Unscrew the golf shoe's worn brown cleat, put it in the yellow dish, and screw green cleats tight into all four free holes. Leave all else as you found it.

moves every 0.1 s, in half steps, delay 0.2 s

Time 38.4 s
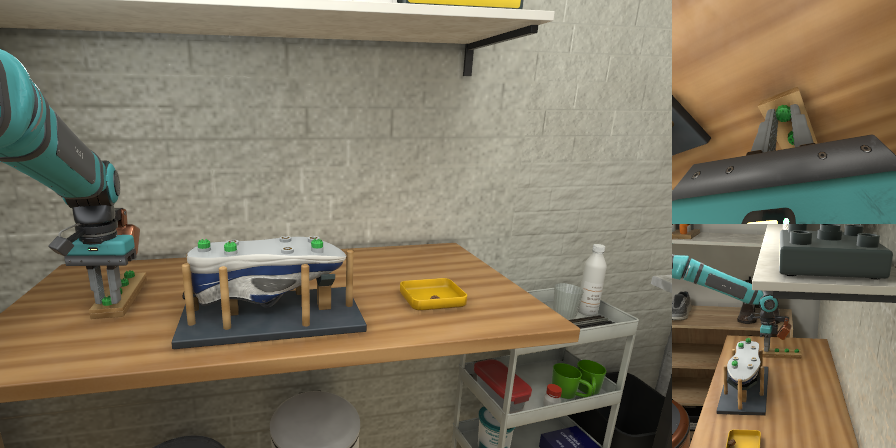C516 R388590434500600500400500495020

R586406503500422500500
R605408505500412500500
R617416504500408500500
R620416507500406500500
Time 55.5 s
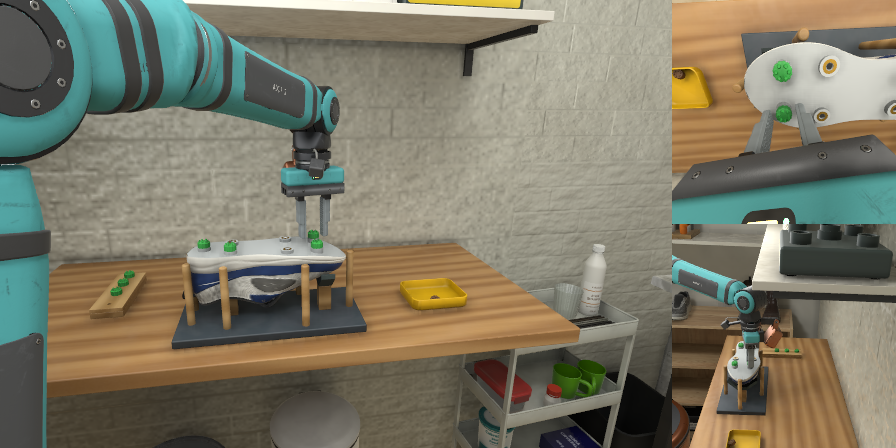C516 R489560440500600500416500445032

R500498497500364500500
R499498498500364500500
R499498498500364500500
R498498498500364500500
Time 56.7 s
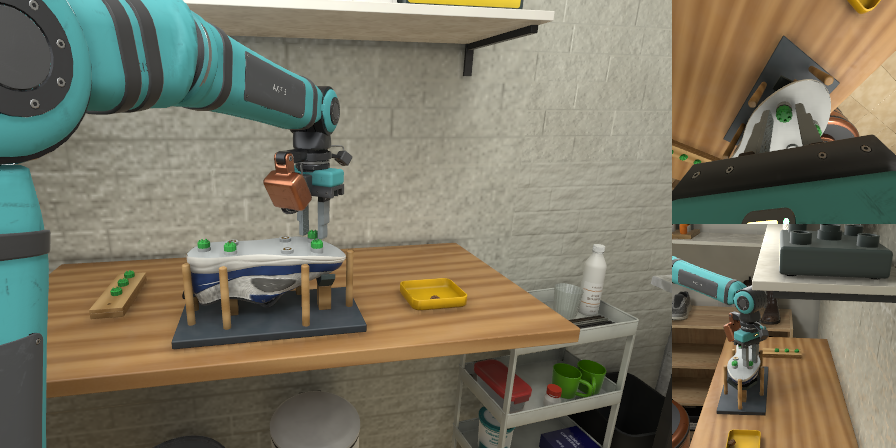C516 R489560440500600500585500448032

hold
R499498498500504500500
R499498498500538500500
R499498498500582500500
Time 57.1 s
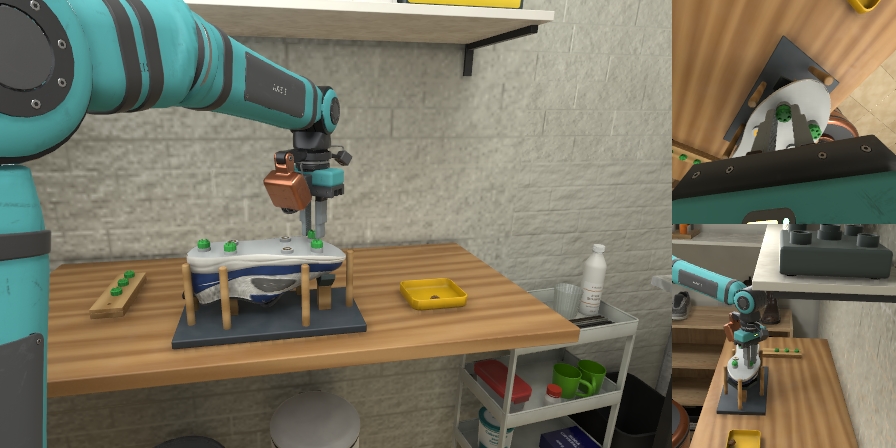C516 R489560440500600500585500448021

R499498498500618500500
R499498499500632500500
R498498499500636500500
R499498497500636500500
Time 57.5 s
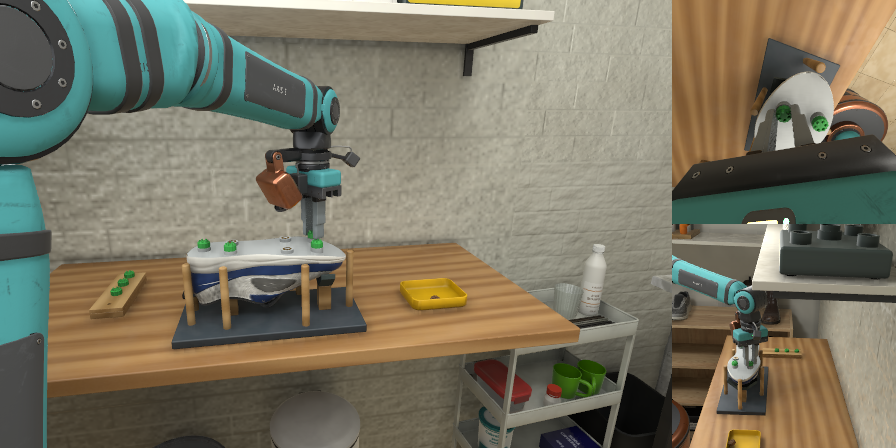C516 R489560440500600500550500413021

R498498498500636500500
R500498498502636500500
R500498498500636500500
R499498498500636500500
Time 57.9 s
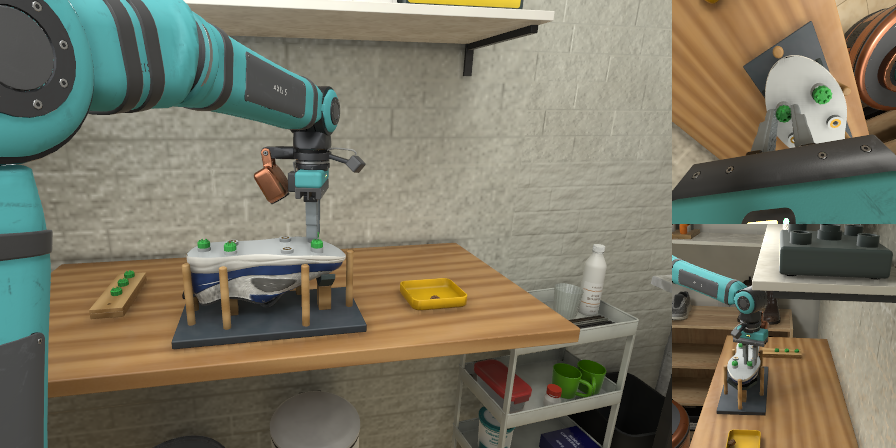C516 R489560440500600500479500402021

R499498498499636498500
R499498499500638500500
R498498499501638498500
R499498497501636498500
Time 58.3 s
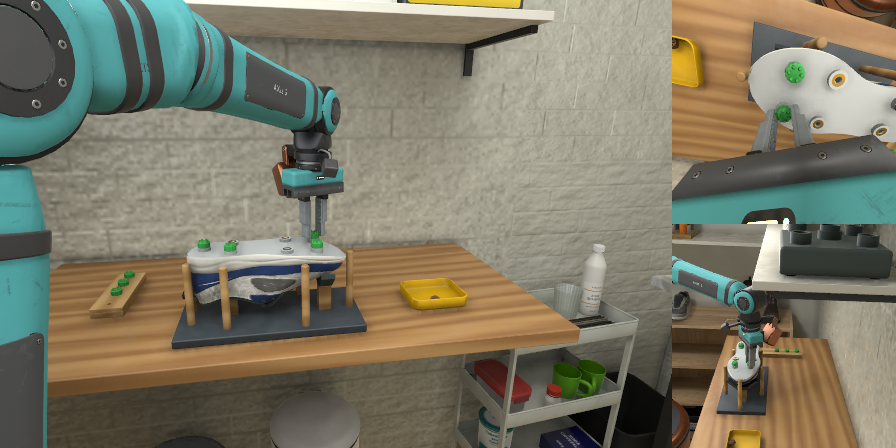C516 R489560440500600500409500459021

R498498498500636500500
R500498498500636500500
R499498498500636500500
R499498498499636498500
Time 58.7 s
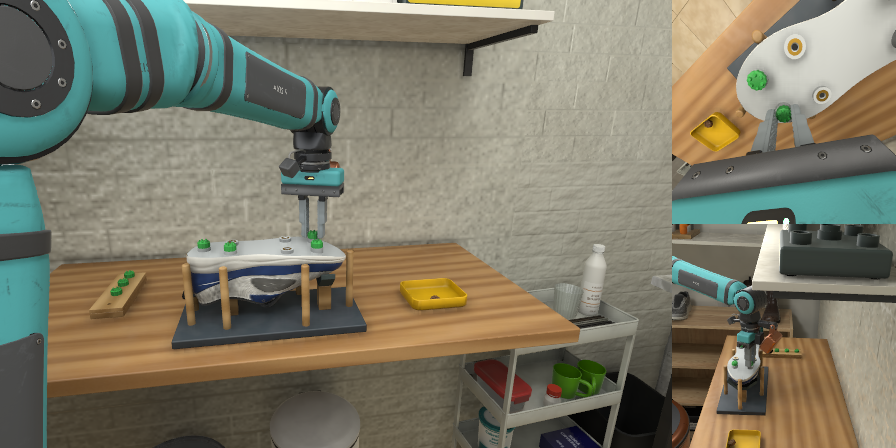C516 R489560440499600500409499541021

R499498499499636499500
R498498499500636500500
R499498497500636500500
R498498498500636500500
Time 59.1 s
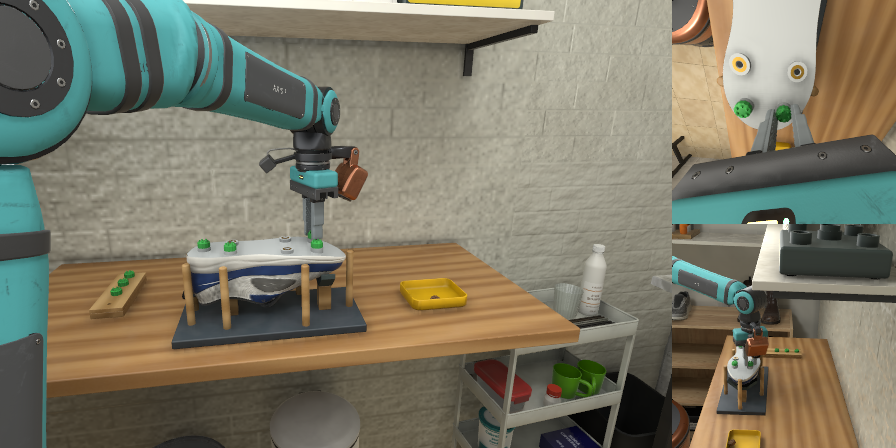C516 R489560440500600500459500591021

R498498498500636500500
R500498498500636500500
R499498498500636500500
R499498498500636500500
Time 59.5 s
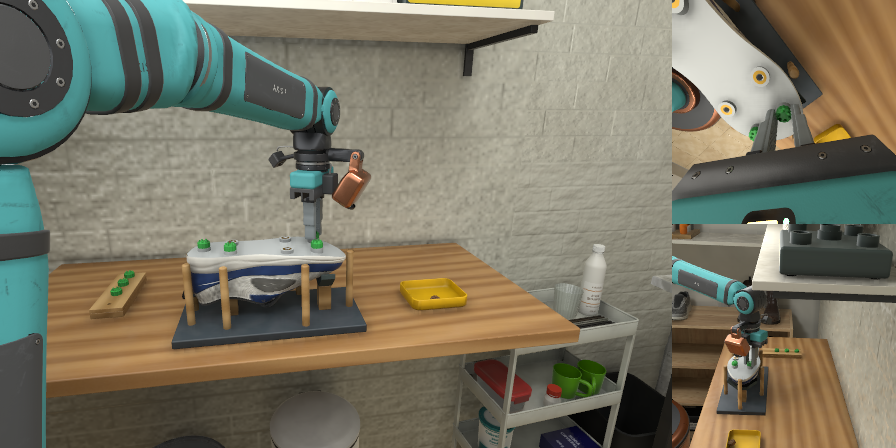C516 R489560440500600500550500587021

R499498499500636500500
R498498499500634500500
R498498499500600500500
R498498498500554500500
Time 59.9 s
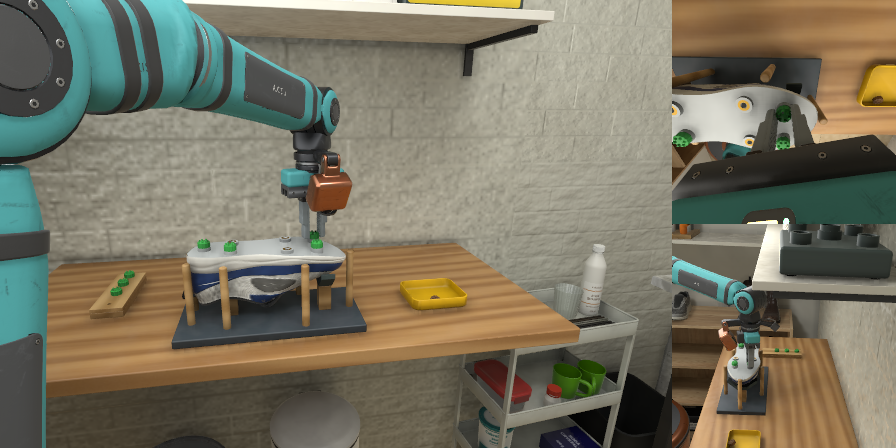C516 R489560440500600500598500521021

hold
hold
hold
R500498498500500500511
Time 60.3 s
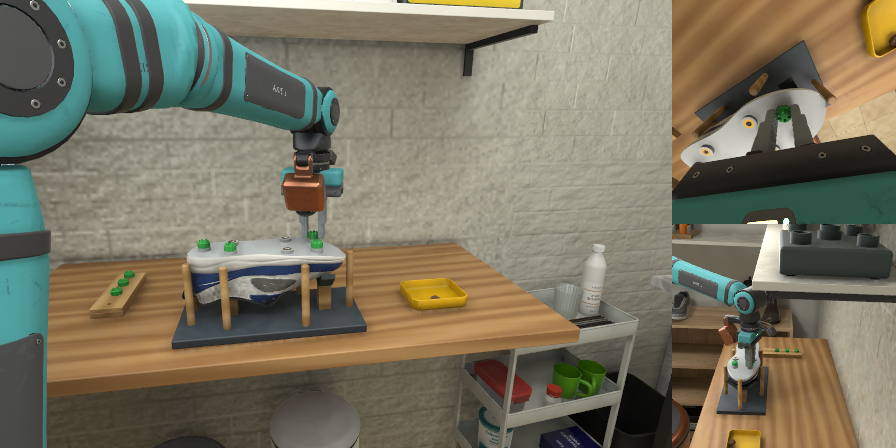C516 R489560440500600500599500487021

hold
hold
hold
R498496498500484500500
